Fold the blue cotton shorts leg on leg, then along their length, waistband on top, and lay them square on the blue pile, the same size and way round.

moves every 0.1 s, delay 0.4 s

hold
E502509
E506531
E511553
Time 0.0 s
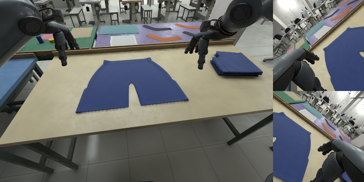C546 R557562356500600500494500600096t517487622i529606624m506607625r482607621e618539269 L431556352500600501506501400096t517513622i529394623m506393625r482393621e380558272 E497547

E513560
E510546
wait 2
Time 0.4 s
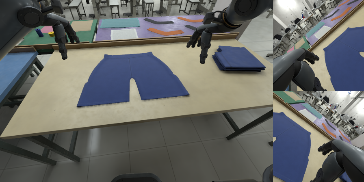C550 R559561356500600500496500600096t517487622i529606624m506607625r482607621e619537268 L433554354500600501505501400096t517513622i529394623m506393625r482393621e381557274 E498551

hold
hold
hold
hold
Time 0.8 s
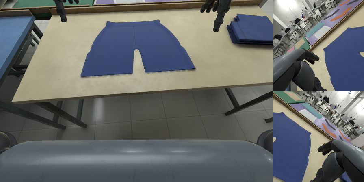C561 R564557356500600500499500600096t517487622i529606624m506607625r482607621e620534266 L438551359500600501501501400096t517513622i529394623m506393625r482393621e382553282 E500562

hold
B500500508
B500500523
R499500500 L499500500 B500500543
R497499501 L497500499 B500500557
R496499501 L496500499 B500500563
B500500561
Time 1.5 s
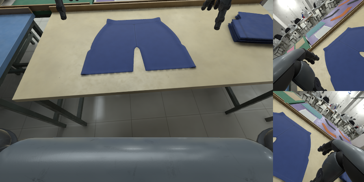C561 R564557356500600500500500600096t517487622i529606624m506607625r482607621e620534266 L438551360500600501501501400096t517513622i529394623m506393625r482393621e382553282 E500562

B500500553
R502500499 B500500539
R502500499 L502500500 B500500521
R502500499 B504500505
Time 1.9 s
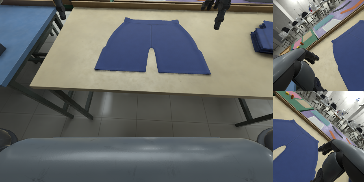C561 R564557357500600500499500600096t517487622i529606624m506607625r482607621e620534267 L438551359500600501501501400096t517513622i529394623m506393625r482393621e382553281 E500562

L503500501 B514500498
R502501501 B528500497
B542500499
B552500500
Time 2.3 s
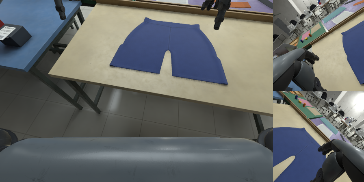C561 R564557356500600500500500600096t517487622i529606623m506607625r482607621e620534267 L438551359500600501501501400096t517513622i529394623m506393625r482393621e383553282 E500562

B557500500
B557500500
B553500500
B545500500
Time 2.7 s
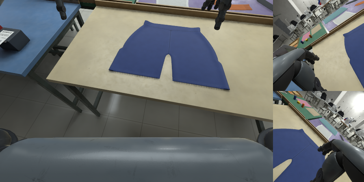C561 R564557357500600501500499600096t517487622i529606623m506607625r482607621e620534268 L438550360500600501501501400096t517513622i529394623m506393625r482393621e382553283 E500562

B533500500
B518500500
B505500497
B500500489
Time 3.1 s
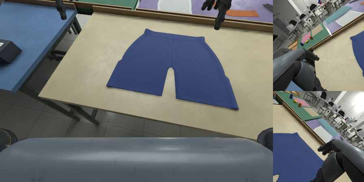C561 R564557356500600500500500600096t517487622i529606623m506607625r482607621e620534266 L438551360500600501501501400096t517513622i529394623m506393625r482393621e383553281 E500562

B499500475
B500500460
R502502502 L502501503 B500500448
R503501500 L503500501 B500500439
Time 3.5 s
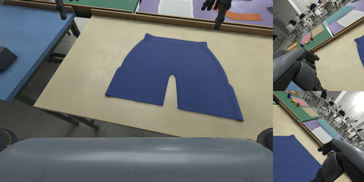C561 R564558356500600500499500600096t517487622i529606623m506607625r482607621e620534265 L438551360500600500501500400096t517513622i529394623m506393625r482393621e383553281 E500562

B500500433
B500500428
L500500500 B500500426
B500500426
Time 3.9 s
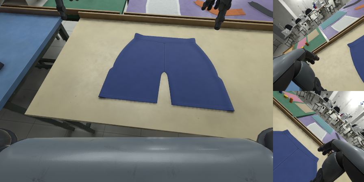C561 R564557356500600500500500600096t517487622i529606623m506607625r482607621e620534266 L438551360500600501501501400096t517513622i529394623m506393625r482393621e383553282 E500562

B500500429
B500500434
B500500443
B500500453
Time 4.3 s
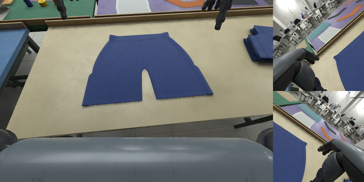C561 R564557356500600501499499600096t517487622i529606623m506607625r482607621e620533266 L439551360500600501501501400096t517513622i529394623m506393625r482393621e383553282 E500562

B500500466
R498500501 L498500500 B500500479
L498500499 B500500492
L497500499
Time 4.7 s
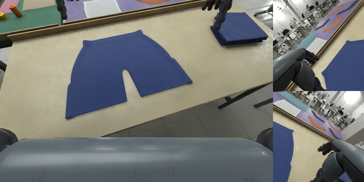C561 R564557356500600501499499600096t517487622i529606623m506607625r482607621e620533266 L439551360500600501501501400096t517513622i529394623m506393625r482393621e382553282 E500562

hold
R499500500
hold
hold
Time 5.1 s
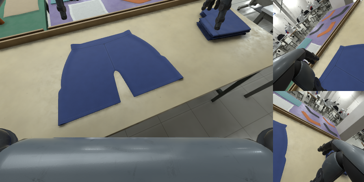C561 R564557356500600500499500600096t517487622i529606623m506607625r482607621e620534266 L438551360500600501501501400096t517513622i529394623m506393625r482393621e382553282 E500562

hold
hold
R499500500
R497502500499500502500
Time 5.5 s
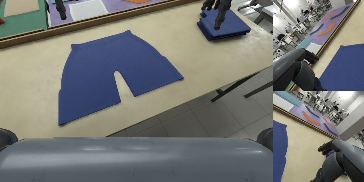C561 R564557356500600500500500600096t517487622i529606623m506607625r482607621e620534266 L438551360500600501501501400096t517513622i529394623m506393625r482393621e382553282 E500562

R491504499498500506500
R485507498497501509500
R479509497496501513500
R473511496494502517500e500507503
R467511495492503521500e499508505
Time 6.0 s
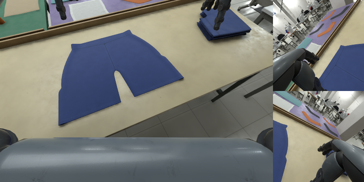C561 R563558356499600500499500600096t517487622i529606623m506607625r482607621e620534267 L438551360500600501501501400096t517513622i529394623m506393625r482393621e383553282 E500562

R463510494490504525500e500512504
R460508493488506529500e499516505
R458504492485508532500e499519505
R458501493481510535500e498520506
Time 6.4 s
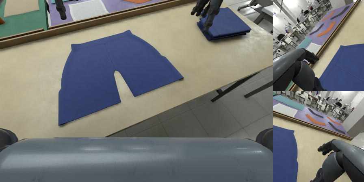C561 R553561355480598493501507600096t517487622i529606623m506607625r482607621e620537268 L438551360500600501501501400096t517513622i529394623m506393625r482393621e382553282 E500562

R460497495477512538500e498520504
R464493499472514540500e497525504
R470490505467517541500e496526504
R478490512463519542500e495529502
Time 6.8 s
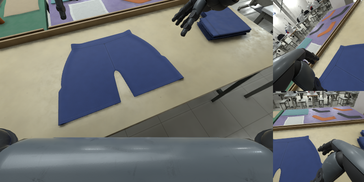C561 R534564351440578480502526596096t517487622i529606623m506607625r482607621e619543271 L438551360500600501501501400096t517513622i529394623m506393625r482393621e383553282 E500562

R487492520458520543500e494530501
R496500527453522543500e493531499
R506512534448523543500e493533495
R514528538444523543500e491535493
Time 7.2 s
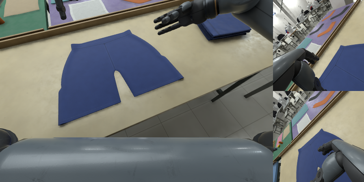C561 R517559351405520477494564577096t517487622i529606623m506607625r482607621e618553273 L438551360500600501501501400096t517513622i529394623m506393625r482393621e383553282 E500562

R519545539441523543500e490535491
R522560534440523541500e490532490
R522567526443522536500e492524490
R520560517453519526500e497511493
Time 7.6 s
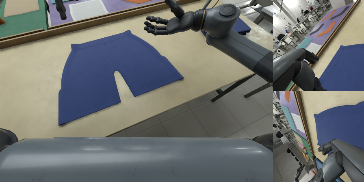C561 R515557364414454520459588526096t517487622i529606623m506607625r482607621e615567273 L438551360500600501501501400096t517513622i529394623m506393625r482393621e383553282 E500562

R518539511467516512500e505492499
R519513508481512497500e512473505
R520494504491507484500e517457506
R523487500495504478500e517449504
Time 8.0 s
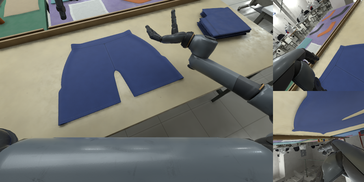C561 R526581381462464585414549482096t517487622i529606623m506607625r482607621e611580269 L438551360500600501501501400096t517513622i529394623m506393625r482393621e382553282 E500562

R524490493493502476500e515447500
R528496491488504480500e510456498
R529506491481508487500e505469499
R527513491473513495500e501484502
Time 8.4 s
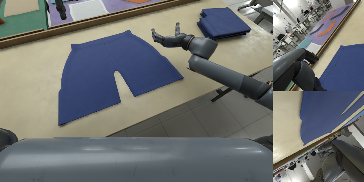C561 R535591386481494598411542485096t517487622i529606623m506607625r482607621e615571270 L438551360500600501501501400096t517513622i529394623m506393625r482393621e382553282 E500562

R522517489468516502500e498496506
R514517484467517507500e496505508
R508514480467517508500e495510509
R503510475467515508500e494511510
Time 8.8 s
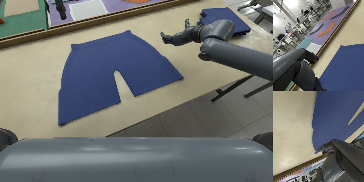C561 R547591383488516598425564481096t517487622i529606623m506607625r482607621e620552269 L438551360500600501501501400096t517513622i529394623m506393625r482393621e383553282 E500562

R498506472469512508500e494509510
R496502470471508507500e495508508
R495497469473506506500e495509507
R494494470475504506500e495508507
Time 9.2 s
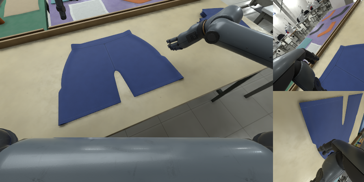C561 R555599375507560579416547472096t517487622i529606623m506607625r482607621e618553272 L438551360500600501501501400096t517513622i529394623m506393625r482393621e383553282 E500562

R494492472477502505500e495507507
R495490475480501504500e496507505
R496489478483500503500e496506505
R497490481485499502500e496506505
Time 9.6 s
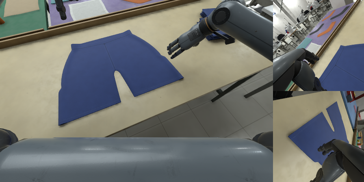C561 R554601360508589545409525468096t517487622i529606623m506607625r482607621e617556275 L438551360500600501501501400096t517513622i529394623m506393625r482393621e383553282 E500562

R498490484488499502500e497504504
R499492488491499502500e498503502
R500494491493499501500e498503502
R500497494
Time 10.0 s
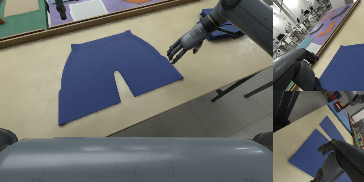C561 R552597348503599516407509463096t517487622i529606623m506607625r482607621e615559277 L438551360500600501501501400096t517513622i529394623m506393625r482393621e383553282 E500562

R499499498498500500500
hold
R500500500
hold
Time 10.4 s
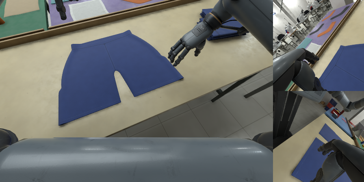C561 R551594341500600502408501461096t517487622i529606623m506607625r482607621e614560278 L438551360500600501501501400096t517513622i529394623m506393625r482393621e382553282 E500562

Lm500501500r500501500
Rt500502501i500499501m500499500r500498500 L503502504500501501500t500497501i500501501r500503500
R500502500t500509503i500495502m500497501r500495500 L507505510501503501500t500490503i500505502m500503501r500505500
R500504500t500504501i500496501m500495500 L512509517501505502500t500496501i500504501m500504500
R500505500t500512503i499492502m500493500r500495500 L515511521502506502500t500491502i500506502m500505500r500504500
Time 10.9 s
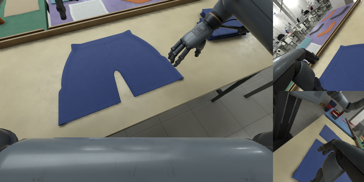C561 R551594341500600500408500461096t517487622i529606623m506607625r482607621e614561278 L438551360500600501501501400096t517513622i529394623m506393625r482393621e382553282 E500562

R500506500t500501500i500497500m500499499r500498500 L517513523502507503500t500499500i500503500m500501500
R500506500t500501500i500499500m500501500r500497500 L519515525502508503500t500499500i500501500r500503500
R500507500t500507501i500497501m500499501r500497500 L520517528503509503500t500492501i500505501m500502500r500504500
R500508500500500501500t500500499i500499499m500496500 L521519529503509503500t500499500i500497499m500502500r500503500
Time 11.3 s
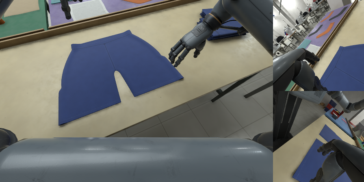C561 R551594341500600500408500461094t517493624i529602625m506604625r482602621e614561278 L441553364498600501496501400093t517506624i529398625m506396625r482398621e385554285 E500562

R500508500t500502499i500497499r500496500 L522521530503510504500t500498499i500497498m500504499r500504500
R500508500i500499499m500496500r500496500 L523522530504511504500i500496498m500504500r500503500
R500509500t500503500i500496500m500495500r500495500 L522523530504511504500t500499499i500503498m500505500r500505500
R500509500t500503500i500496500m500495500r500496500 L522525530504511504500t500497500i500503498m500505500
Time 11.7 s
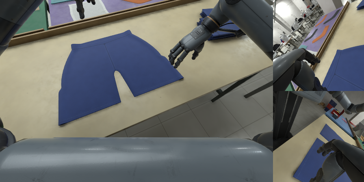C561 R551597341501600500408500461087t517497624i528599625m506602625r483599621e614562278 L449559375494600505484504401085t517503624i528405627m506397625r483401621e391556292 E500562

R500509500t500505500i500495500m500495500r500495500 L522526530504512504500t500495500i500503498m500505500r500505500
R500509499i500496500m500495500 L521527529504512505500i500498499m500505500
R500509499t500504500i500495500m500495500r500496500 L520528527504512505500t500495500i500503500m500505500r500504500
R500509500t500504500m500495500r500496500 L519528525504512504500m500505500r500504500
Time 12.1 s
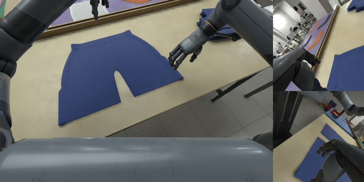C561 R551601341500600500408499461080t517499624i528595625m506597625r483594621e613563277 L458569389489599510469506405080t517501624i528406627m506403625r483406621e400559299 E500562

R500509500t500504500i500495500m500495500r500495500 L518529524504512504500t500495500m500505500r500505500
R500509500i500498500m500499500r501494500 L516529522503512504500i500503500m500505500
R500509500t500512500i499493500m500497500 L515529520503512504500t500496500i500503500m500505500r500504500
R500509500t499504500i500496500m500495500 L514528518504511504500t500496500m500505500r500504500
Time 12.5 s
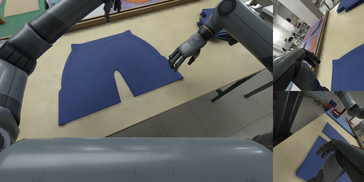C561 R551605341500600500408500460069t517504624i527589625m506590625r484589621e613565276 L467581402483597517452507413071t517496624i528409625m506409625r484411621e410561305 E500562

R500508499t500504500i500496500r500497500 L513527516504511504500t500496500i500503500m500505500r500504500
R500507499m500499500r500498500 L511527514503510504500i500503500
R500507500t500507500i500496500m500499500 L509526512503509503500i500504500
R500507500t500499500i500499500 L508524511503509503500i500504500
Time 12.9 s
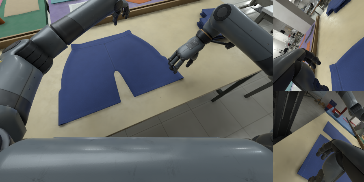C561 R551609341500600500408500460059t517510624i527584625m506586625r484583621e613567276 L475593412481595525436507424060t517491624i527413625m506415625r484416621e420563308 E500562

R500506500t500504500i500497500m500497500 L507521509502508503500t500499500i500500499m500501500
R500505500t500497500i500501500m500498500 L506519507502507503500t500492499i500503499m500502499
R500505500 L505516506502506502500t500498500i500501500m500501500
R500504499 L504514505502505502500t499501500m500499500
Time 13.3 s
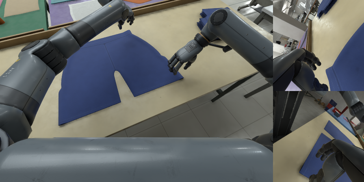C561 R551613341500600500408500461050t517515624i527580625m506583625r484580621e613568276 L480605419479592532425506435053t517487624i527417625m506420625r484419621e429565310 E500562

R500502499 L502509503501503501500
Lm500499500
R500500500 Lt500501500
hold
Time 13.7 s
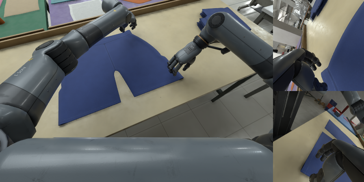C561 R551615341500600500408499460048t517515624i526579625m506580625r484580621e612569276 L482614423479590537417504444046t517483623i527420624m506421624r484419621e437565311 E500562

hold
R500502500 L500502500
R500507500 L500506501500501501500
R500510500 L500509502
R500510500501499500500 L500508502
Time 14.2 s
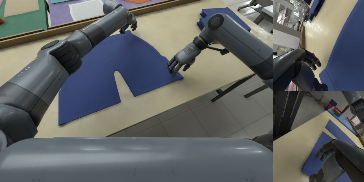C561 R551616341500600500408500461050t517514624i527579625m506580625r484580621e612569276 L483616424479590539416504446050t517486623i527420625m506420624r484419621e440565311 E500562

R500507500 L500506501
R499503500
L500500500
hold
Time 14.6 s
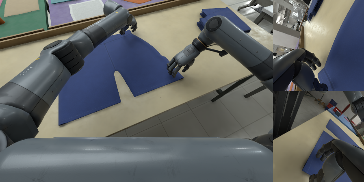C561 R551619341500600500408500460050t517514624i527579625m506580625r484580621e612570276 L483618424479590539415503447050t517486623i527420625m506420624r484419621e442565311 E500562

hold
R500500500 L500501500
R500501500
R500503500 L499501500
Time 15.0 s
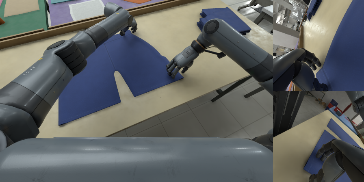C561 R551621341500600501408500460050t517514624i527579625m506580625r484580621e612571275 L483620425479590539415503447050t517486623i527420625m506420624r484419621e444565311 E500562

R500503500 L499501500
R500503500 L500502500
R500502499 L500502500
R500502499 L500503500
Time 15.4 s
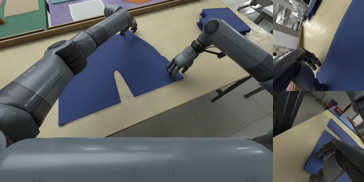C561 R551621341500600501408500460050t517514624i527579625m506580625r484580621e612571275 L483620425479590539415503447050t517486623i527420625m506420624r484419621e444565311 E500562

R500503500
hold
Ri500501500
hold
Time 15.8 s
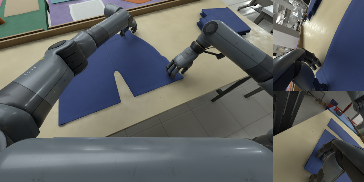C561 R551622341500600501408500460049t517514624i527579625m506580625r484580621e612572275 L483621425479590539415503447050t517486623i527420625m506420624r484419621e445565312 E500562

R500503500
L500504500
Ri500502500
Rm500501500
Li500499500
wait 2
Rt500502500i500499501m500498501r500497500 L499503499t500498500i500502500m500503500r500503500
Rt500506499i500497500m500499500r501494500 Lt500494500i500503500m500501500r501506500
R499503499t500503500m500498500r500498500 L498504499t501487498i499508499m500503499
R498503499t500502500m500499500r500495500 L498504499t502477496i499514498m500506499r500505500
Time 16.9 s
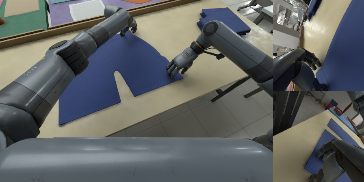C561 R551622341499600501408500460049t517514624i527580624m506580624r484580621e612572276 L483621425479590539415504447050t517487623i527421625m506420624r484419621e445566312 E500562

Rt500509499i500494500m500497500r500496500 L497504498t502478495i499515498m500507499r500504500
R499502500t500502500i500498500r500497500 L496503499t502476493i499517497m500510499r500505500
R498503499t500504500i500496500m500496500r500496500 L497503499t502482494i499515497m500510499r501506500
R498503499i500495500m500496500 L497503499t501490497m500508499r501507500
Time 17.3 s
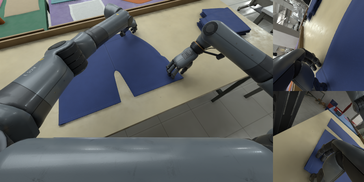C561 R551622341499600501408499460044t517518623i526578625m506579624r485576621e612572276 L483621425479590539415504447043t517481623i526421625m506422624r485424621e444566312 E500562

Rt500503500m500496500r500495500 Lt500498500i500506499m500505499r501507500
R499503500t500504500i500496500m500496500 L497503499t499502502i500504500m500503500r501506500
R499503500i500496500m500496501r500495500 L497503499t499504503i500503500r500505500
R499503500t500504500i500496500m500496501 L496504499m500501501r500504500
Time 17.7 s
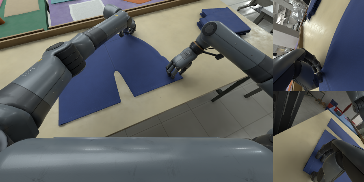C561 R550622341499600501409499460037t517521623i526574624m506575624r485573621e611572276 L482621424479590539415504447003t519455617i525439622m506432623r485430621e442567311 E500562

R499503499t500504500i500496500m500496500r500495500 L496504499t500500501i500504500m500502501r500503500
R499503499t500504500i500496500m500495500 L497504499t500498499i500505499m500502500r500503500
R499503500t500504500i500496500m500495500r500496500 L497504499t501494498i499507499m500504500
R499503500t500504500i500496500m500495500r500497500 L496505499t501488495i499510496m500505498r500503500
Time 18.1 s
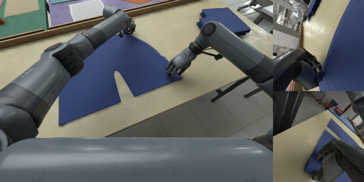C561 R549622340499600501409499460029t517525623i526570624m506571624r486567621e611572276 L482621424479590539415504447001t518457619i525440623m506437623r486438621e441567311 E500562

R499503500t500504500i500496500m500495500r500495500 L496504499t502485494i499512496m500506498
R499503500t500504500i500496500m500495500 L496504499t503482492i499514495m500506498
R499503500t500505500i500496500m500495500r500495500 L496504499t503482491i499515494r500501500
R499503500t500505500i500496500m500495500r500495500 L495504499t503482491i499517494m500504499r500502500
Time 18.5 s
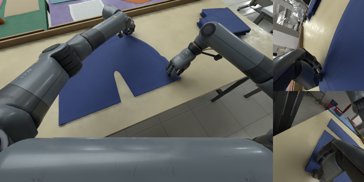C561 R548622340499600501409499460021t517529624i525566624m506566625r486562621e611572276 L481621424479590539415504447000t518457620i525441623m506439623r486442621e439568311 E500562

Rt500505500i500496500m500495500r500495500
R500503500t500505500i500496500m500495500r500494500 L497505500m500503499r500502500
Rt500506500i500495500m500495500r501494500 L497505500t504483492i499518493m500504499r500502500
Rt500506500i500495500m500494500r500495500
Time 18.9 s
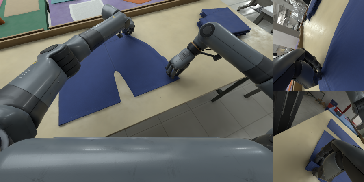C561 R547622339499600501409500460012t517533624i525562624m506561625r486557621e611573276 L480621423479590539415504447000t517453619i525441624m506445622r487444621e437568311 E500562

Rt500508499i499494500m500494500 Li498519493
R502503501t500505499i499493499m500494499 Lt505482491m500504498r500501500
Rt501504499i499492499m500499499 Lm500505498r500502500
Rt501511497i499494498m500496498 L497505501t505481490i498519492
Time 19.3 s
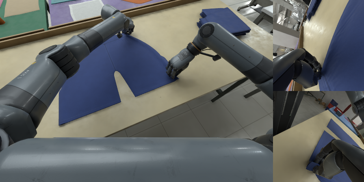C561 R547622339499600501409500459004t516537624i524558625m506557625r487551622e611573276 L480621423479590539415504447000t516452619i525442624m506446622r487446621e437569311 E500562

Rt503524492i499488495m500493497
Rt505535484i499482491m500489495 Li498520492m500505498
Rt506538482i498479490m500488494
hold
